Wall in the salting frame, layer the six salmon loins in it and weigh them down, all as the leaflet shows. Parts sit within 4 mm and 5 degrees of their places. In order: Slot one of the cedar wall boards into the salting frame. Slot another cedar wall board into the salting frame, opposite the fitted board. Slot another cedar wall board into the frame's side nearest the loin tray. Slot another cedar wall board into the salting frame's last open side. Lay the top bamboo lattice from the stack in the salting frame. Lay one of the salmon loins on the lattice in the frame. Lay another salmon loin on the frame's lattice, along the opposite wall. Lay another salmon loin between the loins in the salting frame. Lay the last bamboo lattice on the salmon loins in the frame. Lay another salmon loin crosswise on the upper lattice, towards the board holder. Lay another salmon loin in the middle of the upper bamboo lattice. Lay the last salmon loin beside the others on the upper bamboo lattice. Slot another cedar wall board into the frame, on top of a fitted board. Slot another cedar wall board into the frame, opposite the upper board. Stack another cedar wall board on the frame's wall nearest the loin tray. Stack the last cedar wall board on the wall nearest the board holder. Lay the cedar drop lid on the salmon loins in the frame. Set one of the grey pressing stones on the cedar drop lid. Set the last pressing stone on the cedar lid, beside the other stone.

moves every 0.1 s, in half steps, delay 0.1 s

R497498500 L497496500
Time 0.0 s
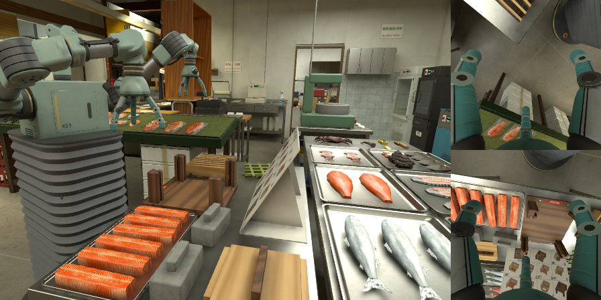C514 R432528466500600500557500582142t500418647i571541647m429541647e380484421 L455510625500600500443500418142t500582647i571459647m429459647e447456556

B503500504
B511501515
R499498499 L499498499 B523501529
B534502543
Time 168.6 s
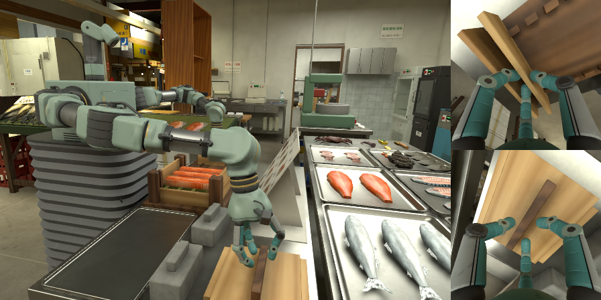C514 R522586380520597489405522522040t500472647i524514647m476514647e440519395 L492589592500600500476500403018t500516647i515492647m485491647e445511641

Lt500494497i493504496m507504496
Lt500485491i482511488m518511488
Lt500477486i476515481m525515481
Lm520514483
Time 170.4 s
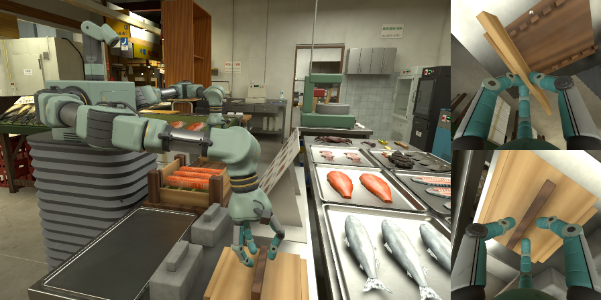C514 R522586380520597489405522522040t500472647i524514647m476514647e440519395 L491566586500600500476500403004t500513645i505493643m495493643e444505641

L471454368
L471466363500500503500
L470474361500500503500
L473478361500500503500
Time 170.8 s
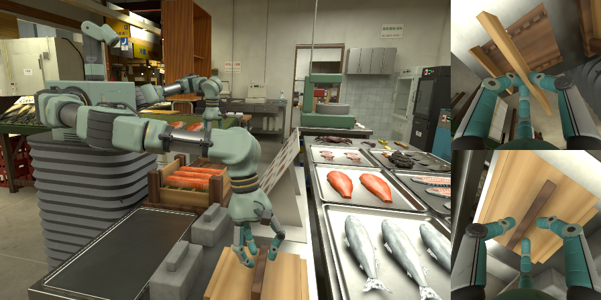C514 R522586380520597489405522522040t500472647i524514647m476514647e440519395 L487558565499600501476501403004t500513645i505493643m495493643e456496630

L473480361500500503500
L473482361
L474482360497500503500
L474484360497500503500
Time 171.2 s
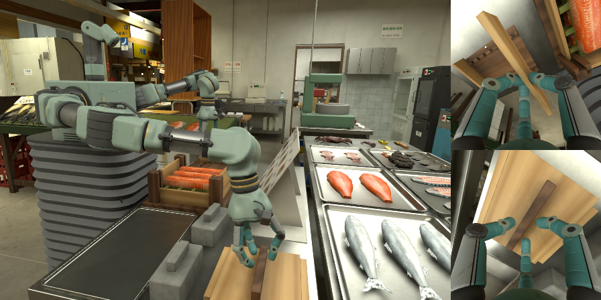C514 R522586380520597489405522522040t500472647i524514647m476514647e440519395 L483555542497600502476501403004t500513645i505493643m495493643e471491613

L475482361e558482363
L475484361500500503500e549482360
L475484361
L475486361500500503500
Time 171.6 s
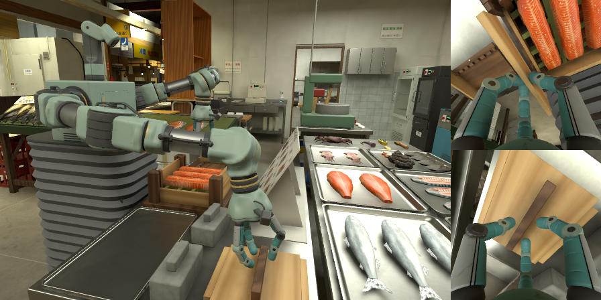C514 R522586380520597489405522522040t500472647i524514647m476514647e440519395 L479553519496600502476501403004t500513645i505493643m495493643e481488591

L475486361
L477486362
L477488362499500501500
L477490362497500503500
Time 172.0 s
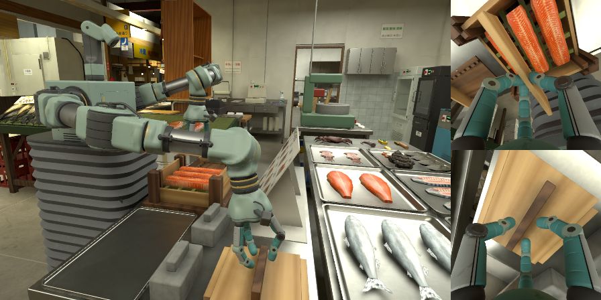C514 R522586380520597489405522522040t500472647i524514647m476514647e440519395 L475551495494600503476501403004t500513645i505493643m495493643e485486566

L475494364
L477500371499500501500
L483510395499500501500
L487518426
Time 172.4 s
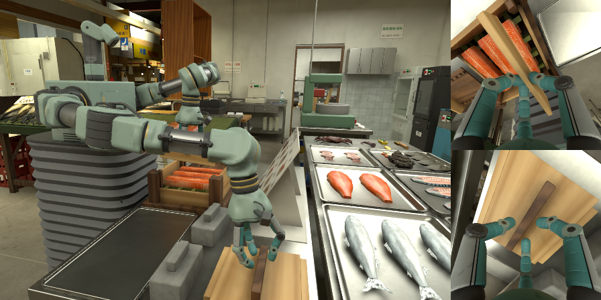C514 R522586380520597490405522522040t500472647i524514647m476514647e440519395 L471551472493600502476501403004t500513645i505493643m495493643e483486544

L493514461
L495506485
hold
hold
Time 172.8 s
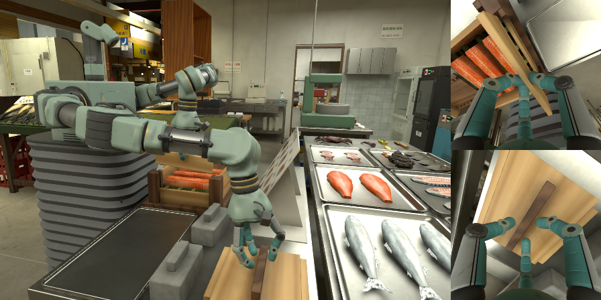C514 R522586380520597489405522522040t500472647i524514647m476514647e440519395 L470553465492600502476500403004t500513645i505493643m495493643e481488534

hold
hold
hold
L499498504
L499498507
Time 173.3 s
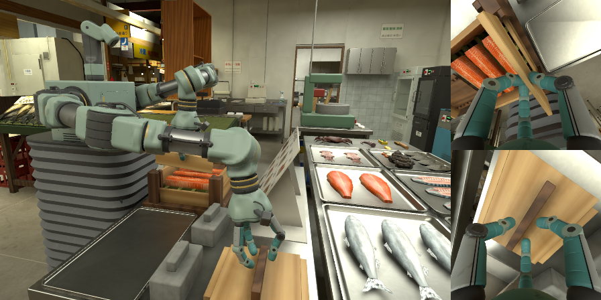C514 R522586380520597490405522522040t500472647i524514647m476514647e440519395 L470553465492600502476500403004t500513645i505493643m495493643e481488534

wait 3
L497498503
hold
hold
L497506503496500502500
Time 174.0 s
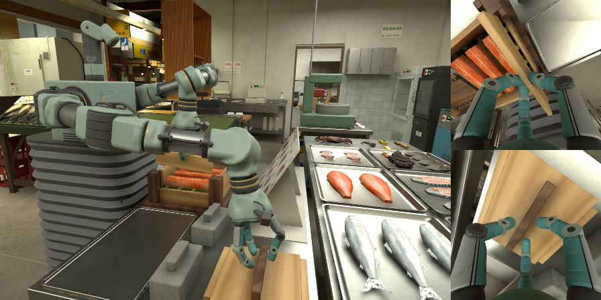C514 R522586380520597490405522522040t500472647i524514647m476514647e440519395 L470553465492600502476500403004t500513645i505493643m495493643e481488534

L497512503494498503500
L497522503494498503500
L499524504496498502500
L504522501
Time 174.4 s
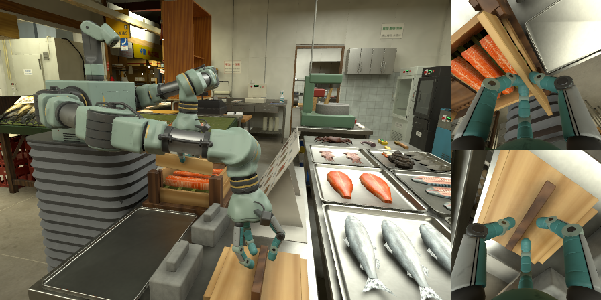C514 R522586380520597489405522522040t500472647i524514647m476514647e440519395 L470556465491600499477497403004t500513645i505493643m495493643e482491535

L507518501499500499500
L507516501498500496500
L501514501497500492500
L497514503497500492500
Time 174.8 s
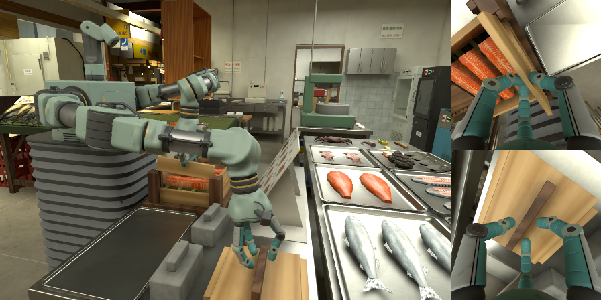C514 R522586380520597490405522522040t500472647i524514647m476514647e440519395 L471560465492600499477497403004t500513645i505493643m495493643e483493536

L497516503498500490500
L496524504498500490500
L493534505498500490500
L495546506
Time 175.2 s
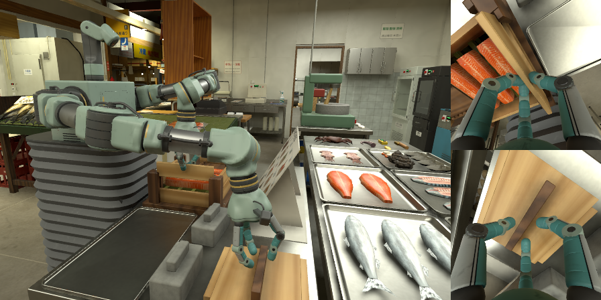C514 R522586380520597489405522522040t500472647i524514647m476514647e440519395 L471563465497600497477497403004t500513645i505493642m495493643e483494536

L494552503
L496548504
L496538504t500482490i483512487m516513487
L496522504t500494497i494505496m506505496
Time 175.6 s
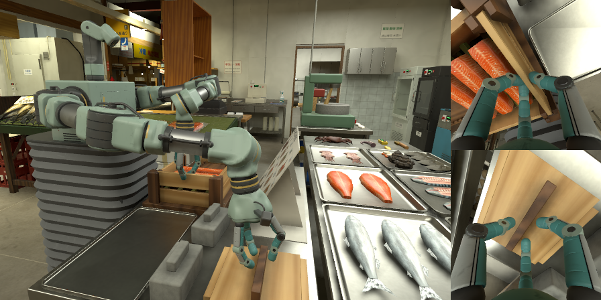C514 R522586380520597490405522522040t500472647i524514647m476514647e440519395 L470571465499600497477497403004t500513645i505493643m495493643e484499535

Lt500501500i501500500m499500500
Lt500502500i502499500m498499500
Lt500503500i502498500m497498500
Li502499500
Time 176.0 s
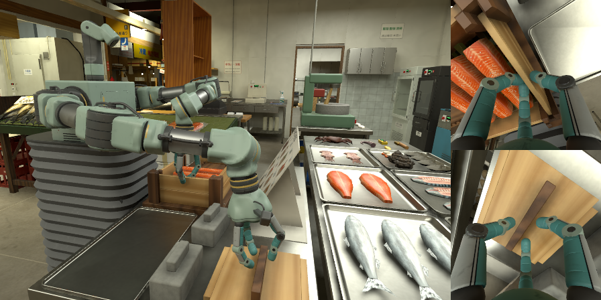C514 R522586380520597489405522522040t500472647i524514647m476514647e440519395 L470573466499600497477497403009t500516646i507492643m493492643e484501535

hold
Lt500501500i503499501m497499501
Lt500502500i506499502m494499502
Li507499503m493499503
Li506499502m494499502
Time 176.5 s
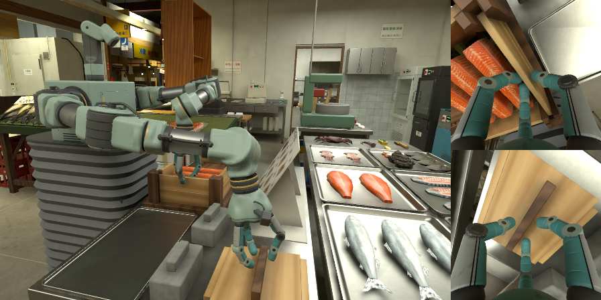C514 R522586380520597490405522522040t500472647i524514647m476514647e440519395 L470573465499600497477497403016t500519646i512491644m488491644e484501535

Lt500501501m496499502
Li502499501
Li502500501m498500501
hold
L500488503
L500470503
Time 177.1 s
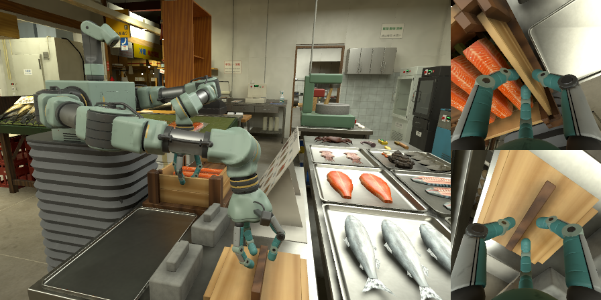C514 R522586380520597490405522522040t500472647i524514647m476514647e440519395 L470573465499600497477497403024t500520647i518490647m483490647e484501535

L502454515
L505448539
L509456573
L515472603
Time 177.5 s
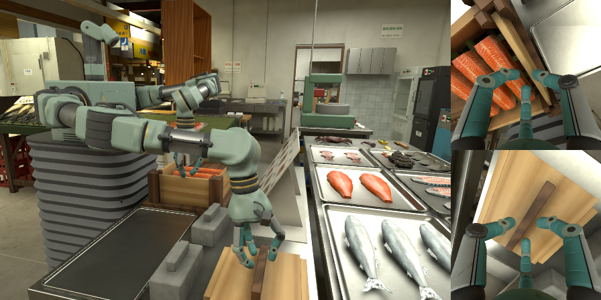C514 R522586379520597490405522522040t500472647i524514647m476514647e440519395 L471567469499600497477497403024t500520647i518490647m482490647e484497538

L520488627501500499500
L522502636
L522508639
L520512638
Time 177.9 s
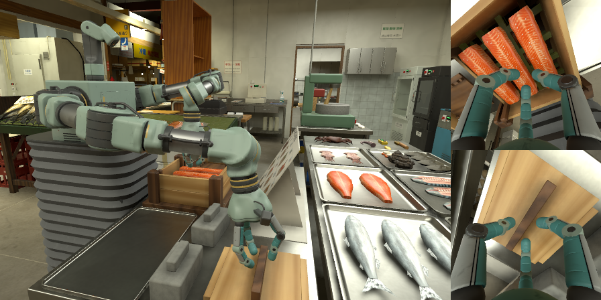C514 R522586380520597489405522522040t500472647i524514647m476514647e440519395 L475565489500600497477497403024t500520647i518490647m482490647e487494556

L520514638
L520516638503500500500
L520516638
L520516638
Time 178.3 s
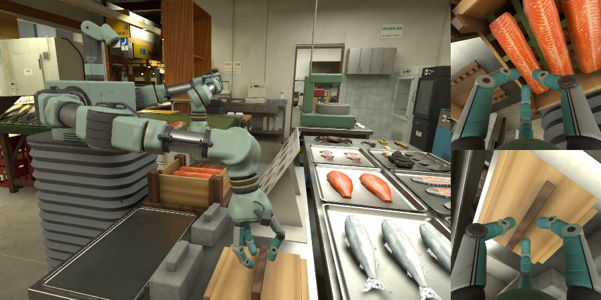C514 R522586380520597490405522522040t500472647i524514647m476514647e440519395 L479568511500600497477497403024t500520647i518490647m482490647e486495579

L522516636
L522516636503500500500
L522516636
L522514636
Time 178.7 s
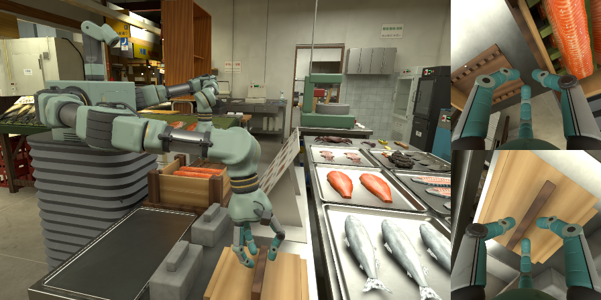C514 R522586380520597489405522522040t500472647i524514647m476514647e440519395 L482571531500600498477498403024t500520647i518490647m482490647e479497601

L522514636
L522514636
L520516638t500501500
L520516635503500500500
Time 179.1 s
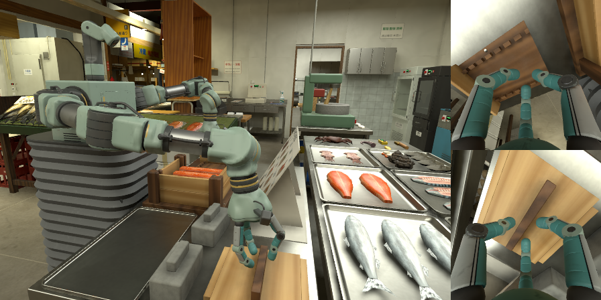C514 R522586380520597489405522522040t500472647i524514647m476514647e440519395 L487574556500600498477498403024t500520647i518490647m482490647e467500621

L520516635
L520516635
L520518635
L522518634
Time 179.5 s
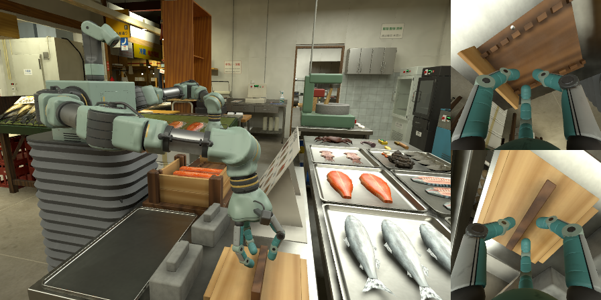C514 R522586380520597489405522522040t500472647i524514647m476514647e440519395 L490577579500600499477499403025t500521647i518490647m482490647e452504635

L517518618
L514516594504502498500
L510512560
L504506531
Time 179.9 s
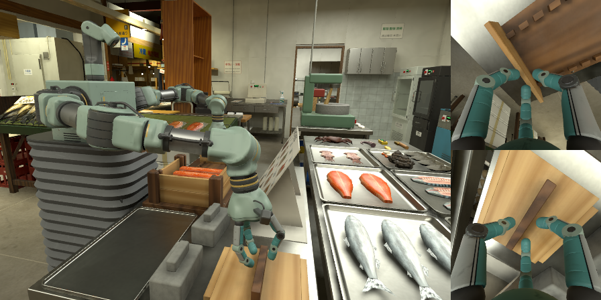C514 R522586380520597489405522522040t500472647i524514647m476514647e440519395 L494580598500600499476499403025t500521647i518490647m482490647e441509643

hold
hold
hold
hold
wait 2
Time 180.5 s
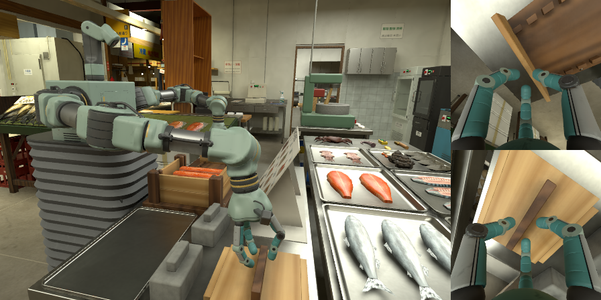C514 R522586380520597489405522522040t500472647i524514647m476514647e440519395 L494581601500600501476501403025t500521647i518490647m482490647e440510644

L497496494
hold
hold
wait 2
L497512497499498499500
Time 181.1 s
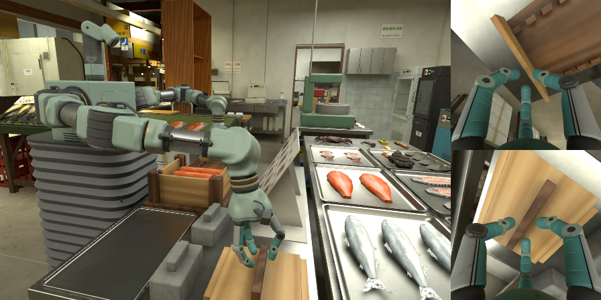C514 R522586380520597489405522522040t500472647i524514647m476514647e440519395 L494581600500600501476501403025t500521647i518490647m482490647e440510644

L497528497
L497540497
L499540499
L499528499
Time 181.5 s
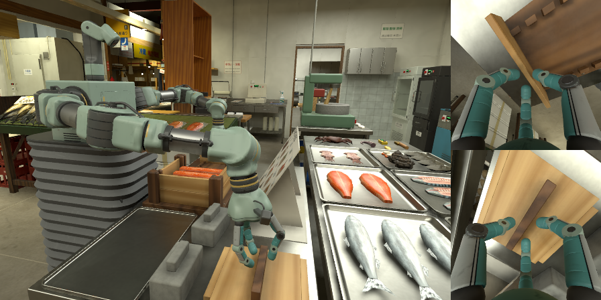C514 R522586380520597489405522522040t500472647i524514647m476514647e440519395 L494586600500600500477500403025t500521647i518490647m482490647e440511644

L499514499500500500500
hold
Lt500495500i496502500m504502500
Lt500494500i495502500
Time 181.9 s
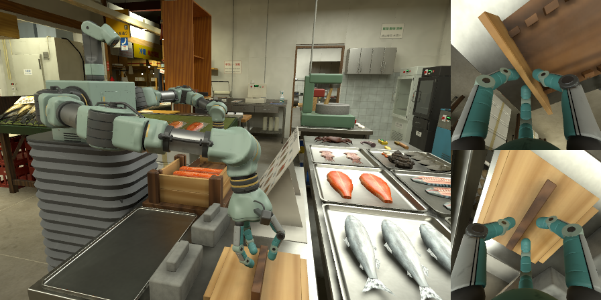C514 R522586380520597489405522522040t500472647i524514647m476514647e440519395 L494589600500600500477500403025t500521647i518490647m482490647e441512643

L497496497t500494500i495502500m505503500
Lt500495500i495503500m505503500
Lt500490495i488507493m512507493
Lt500481489i478513484m522513484
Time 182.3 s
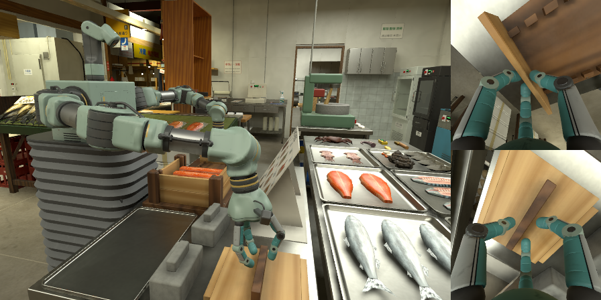C514 R522586380520597489405522522040t500472647i524514647m476514647e440519395 L494589599500600500477500403014t500515648i512492647m487492647e441512643

Lt500479486i478514482m522514482
Lt500482489i488512490m513512490
Lt500481488i487513489m513513489
Lt500478487i485515487m515515487
Lt500477485i484516485m516517485
Li483517485m517517485
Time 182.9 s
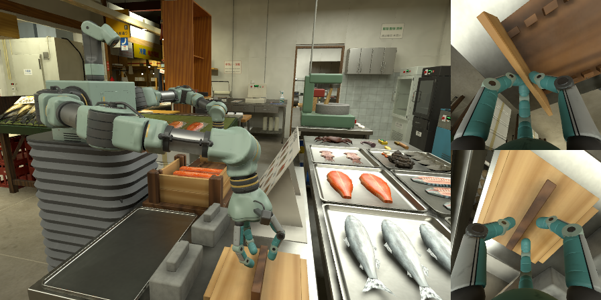C514 R522586380520597489405522522040t500472647i524514647m476514647e440519395 L494589599500600500477500403004t500513646i505493643m494493643e441512643

Li484517485m516518485
L497486500t500478486i480515482m521515482
L497466500
L497440500
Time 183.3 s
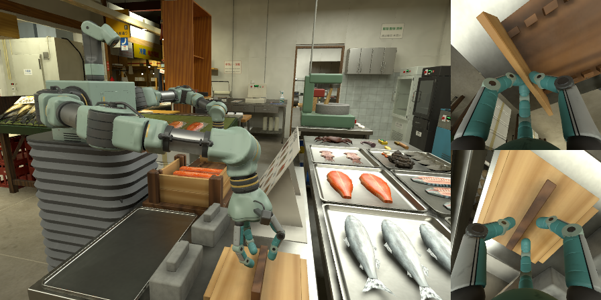C514 R522586380520597489405522522040t500472647i524514647m476514647e440519395 L494589599500600500477500403004t500514645i505493643m494493643e441512643

L499418499t500477486i479516482e499478499
L497416492i479516481m521516481e504476496
L495428482e510472492
L491444457500500503500
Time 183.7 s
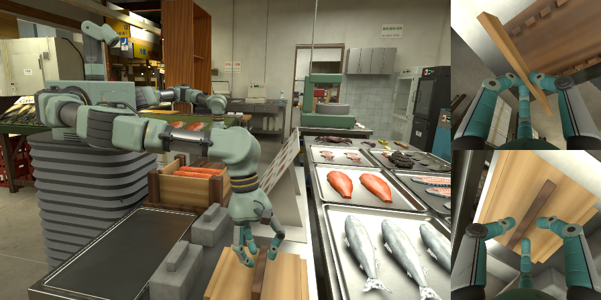C514 R522586380520597489405522522040t500472647i524514647m476514647e440519395 L494578599501600500477500403004t500513645i505493643m495493643e439509644

L488452424502500504500
L485454394
L483456379502500504500
L482456372
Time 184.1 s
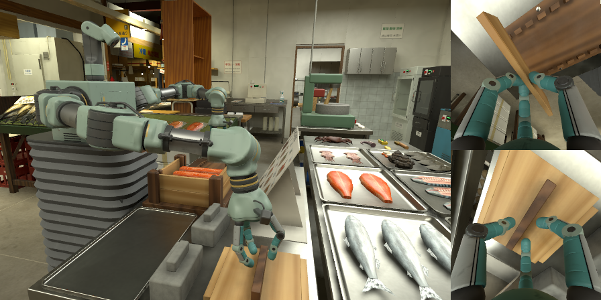C514 R522586380520597489405522522040t500472647i524514647m476514647e440519395 L493569589499600500477500403004t500513645i505493643m495493643e445504640

L480458371500500503500
L480458371500500503500
L479460369500500506500
L481458369i479516482
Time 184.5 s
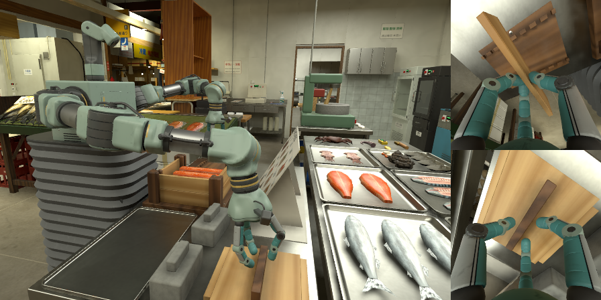C514 R522586380520597489405522522040t500472647i524514647m476514647e440519395 L490563568498600501477501403004t500513645i505493643m495493643e458497629

L481460369499500504500
L481460369500500503500m521516482e569462392
L480460371499500504500e562462388
L480462371
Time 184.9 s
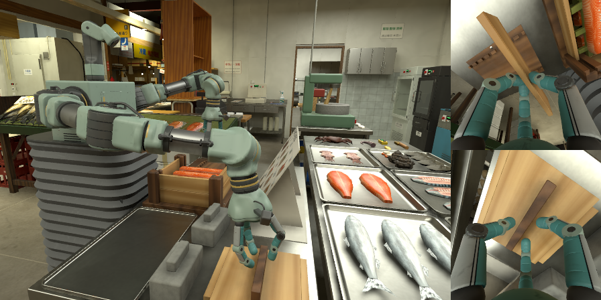C514 R522586380520597489405522522040t500472647i524514647m476514647e440519395 L487556546495600502477500403004t500513645i505493643m495493643e470491613

L482468372499500504500
L484484387
L486502414500500503500
L491510448
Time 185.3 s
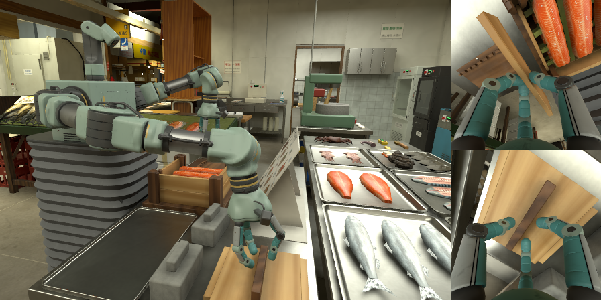C514 R522586380520597489405522522040t500472647i524514647m476514647e440519395 L484551525493600502477500403004t500513645i505493643m495493643e479486594

L495508476
hold
hold
hold
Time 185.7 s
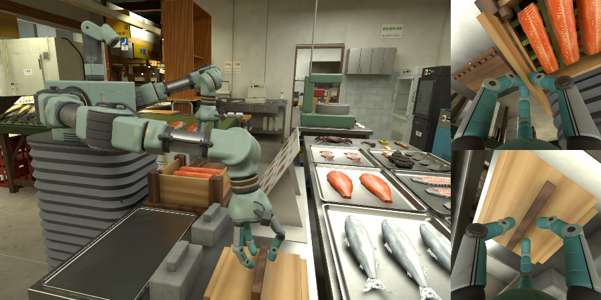C514 R522586380520597489405522522040t500472647i524514647m476514647e440519395 L483553518492600502477500403004t500513645i505493643m495493643e482486587

hold
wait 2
L497500503
L497500506
hold
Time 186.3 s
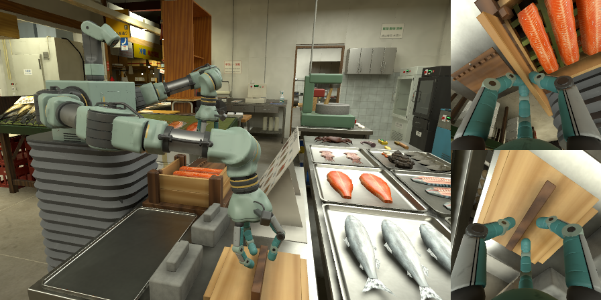C514 R522586380520597489405522522040t500472647i524514647m476514647e440519395 L483553518492600502477500403004t500513645i505493643m495493643e482487587

hold
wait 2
L499506501496500502500
L499514501492500503500
L499522501492500503500
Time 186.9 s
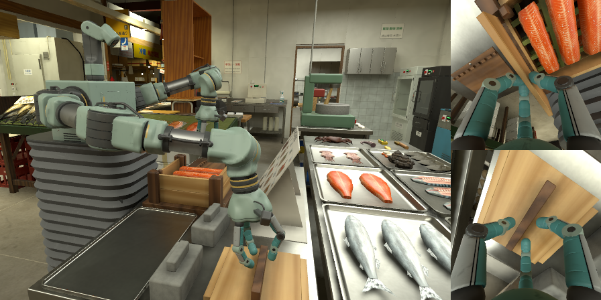C514 R522586380520597489405522522040t500472647i524514647m476514647e440519395 L483553519492600502477500403004t500513645i505493643m495493643e482487588

L499524501
L503524500
L507520498499500499500
L507516498498500496500
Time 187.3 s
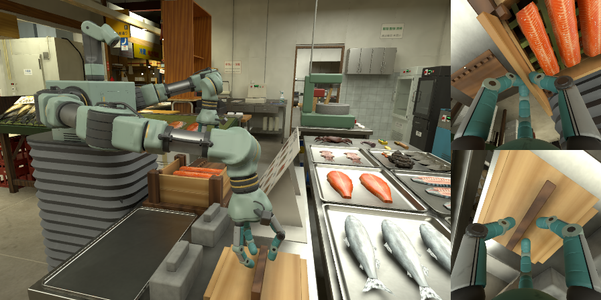C514 R522586380520597489405522522040t500472647i524514647m476514647e440519395 L484558519490600498477496403004t500513645i505493643m495493643e482491589

L501514499497500492500
L497514500498500490500
L497516503498500490500
L494524503498500490500
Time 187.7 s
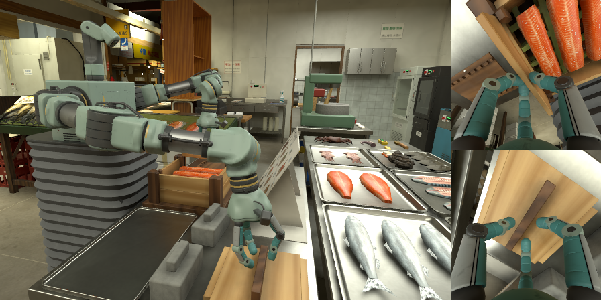C514 R522586380520597489405522522040t500472647i524514647m476514647e440519395 L484560518494600497477496403004t500513645i505493643m495493643e483492590

L493534505497500492500i480515482
L494546503498500493500
L494552503t500478486m520515482
L496548502
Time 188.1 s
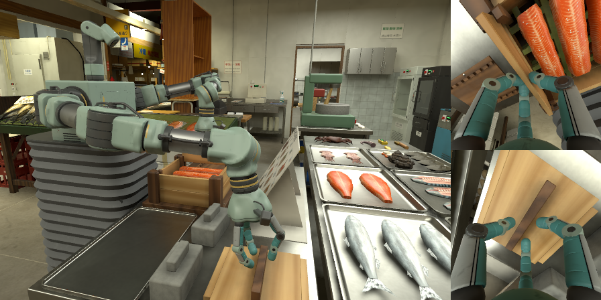C514 R522586380520597489405522522040t500472647i524514647m476514647e440519395 L484566519498600496476496403004t500513645i505493643m495493643e483495590

L496538502i480515483m520515483
L496522502t500484491i487511489m513511489
L497510503t500497498i501503499m499503499
Lt500506501i511497503m489497503
